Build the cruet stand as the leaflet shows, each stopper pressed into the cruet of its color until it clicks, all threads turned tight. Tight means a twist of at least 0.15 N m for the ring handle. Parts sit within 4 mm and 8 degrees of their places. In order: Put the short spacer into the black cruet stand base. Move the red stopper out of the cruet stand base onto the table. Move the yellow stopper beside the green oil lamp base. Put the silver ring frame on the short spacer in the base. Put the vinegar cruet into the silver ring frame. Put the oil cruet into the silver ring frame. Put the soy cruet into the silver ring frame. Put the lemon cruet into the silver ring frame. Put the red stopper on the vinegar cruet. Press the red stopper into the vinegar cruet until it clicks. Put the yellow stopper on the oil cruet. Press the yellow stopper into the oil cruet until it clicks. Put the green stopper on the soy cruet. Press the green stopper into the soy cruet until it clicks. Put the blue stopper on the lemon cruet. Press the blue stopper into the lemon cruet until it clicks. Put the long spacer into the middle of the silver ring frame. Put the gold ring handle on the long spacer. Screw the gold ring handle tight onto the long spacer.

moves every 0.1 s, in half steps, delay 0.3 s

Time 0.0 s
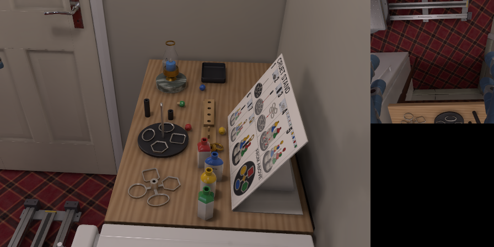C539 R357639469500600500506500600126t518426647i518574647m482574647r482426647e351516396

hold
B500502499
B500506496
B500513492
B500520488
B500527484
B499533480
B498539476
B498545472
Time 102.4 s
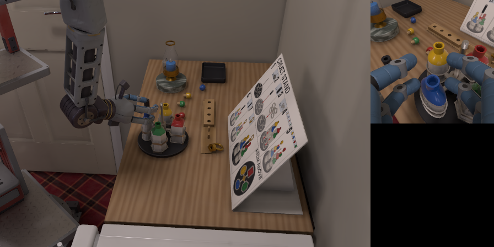C539 R469677485564545563570500429036t518474646i518526647m482525647r482475647e443555442

R530410523468502512500
R542406535461506515500
R558414549460512518500
R572436560462518521500
R578470571466524526500
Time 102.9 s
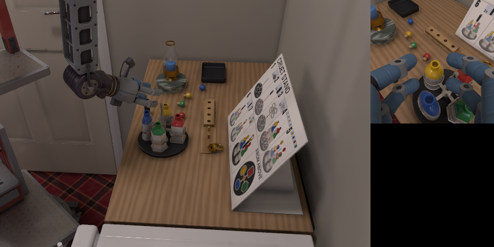C539 R472664487562555556570494429036t518474646i518526647m482526646r482474647e435535451

R574500572470526529500
R561528563476522532500
R544542552481516534500
R533550535480514532500
R528552524479512530500
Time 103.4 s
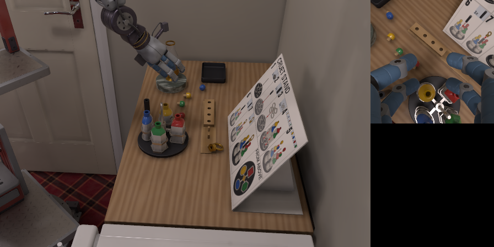C539 R491653503553582523560484421036t518474646i518526647m482526646r482474647e419515478

R527564518481520534500
R530580514483528538500
R529602517489540546500
R522614518496548549500
R513610518503546546500
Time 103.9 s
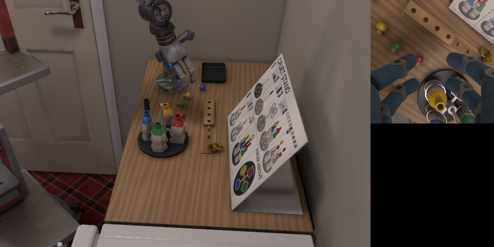C539 R498667510528596502552487415036t518474646i518526647m482526646r482474647e427527490

R507590514505536536500
R504562509504522522500
R502542504501512511500
R500518500502504504500
hold
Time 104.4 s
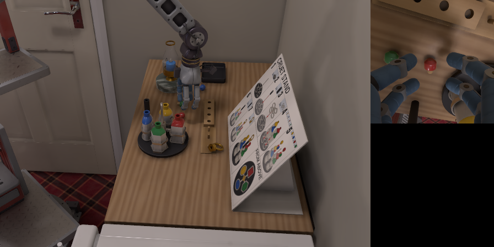C539 R501693515491600497522499402036t518474646i518526647m482526646r482474647e442560495

hold
hold
R500502500
R501504502
R501508502
R500510500497502499500
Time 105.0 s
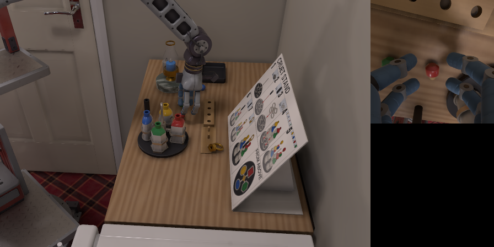C539 R501696515488599498519501402036t518474646i518526647m482526646r482474647e444567495

R500510500
R498510501
R498510501
R500510500
R500510500
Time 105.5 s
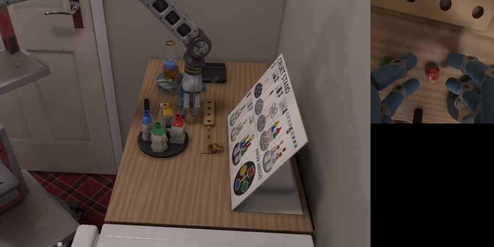C539 R501698515488599497518500402036t518474646i518526647m482526646r482474647e444569496

R500512500
R500512500
R502512499
R502512499
R500512500
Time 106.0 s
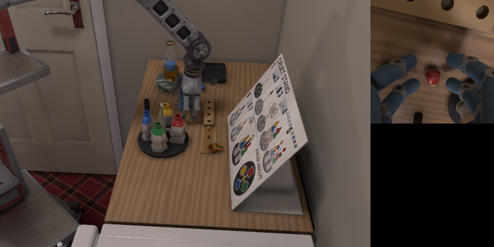C539 R500701515488599497518500402036t518474646i518526647m482526646r482474647e444571496

R500512500
R500512500
R500512500
R500500500
hold
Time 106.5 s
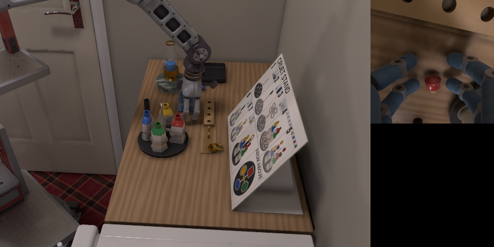C539 R501704515488599497518500402036t518474646i518526647m482526646r482474647e445574496

hold
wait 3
Rm500495500r500505500
Rm500487501r500514501
Rm500487501
Rm500486499r500514499
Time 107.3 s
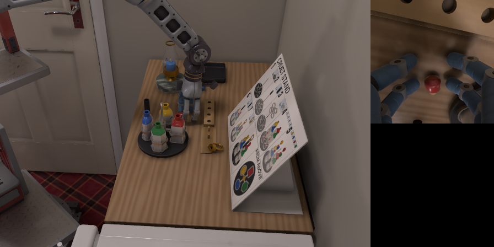C539 R501704515488599497518499402036t518474646i518526646m482526646r482474647e445574496

Rm500485498r500514497
Rm500483496r500519495
Rm500483496
hold
Rm500483495
hold
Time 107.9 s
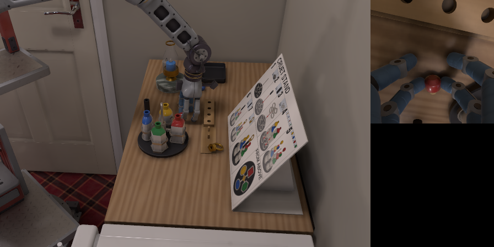C539 R501704515488599497518500402036t518474646i518526647m482517649r482483649e445574496

hold
R500494500
R500482500501500497500
R499462498504500489500
R500444496505500479500
R498430492509500469500
R495426489511498459500
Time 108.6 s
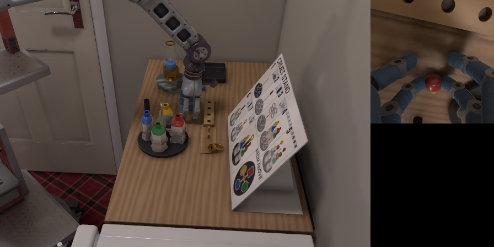C539 R501702515489599498518500402036t518474646i518526647m482518650r482484650e445573496

R488428486512498453500
R486438485512500453500
R487454484511500459500
R491464487511500463500
R494468483510502462500
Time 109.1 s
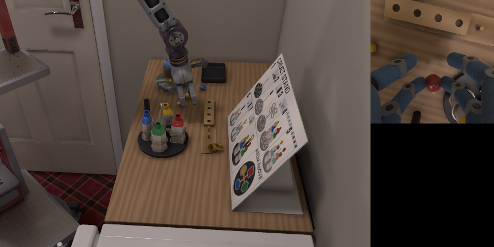C539 R500685513521598507520503402036t518474646i518526647m482518650r482484650e438547493

R493466477509502460500
R490464462508504453500
R487458451509504446500
R480460438508508440500
R478466428507508438500
